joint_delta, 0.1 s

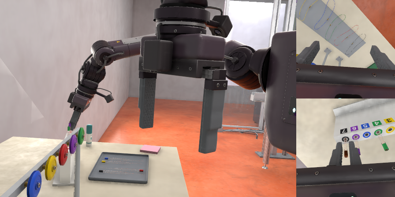R joints 20 111 -41 84 -53 13 117, 382 -699 142, 27 -19 -94, 57 82 0, 14. L joints 149 -9 -139 82 -34 64 -171, 500 -41 305, 0 0 -100, 0 100 0, 110. Torso joints 747. Camera 740 222 397, -59 -79 -15, -81 59 6

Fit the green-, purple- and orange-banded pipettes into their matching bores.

R505501494501505503501497 L499499500499500501500500
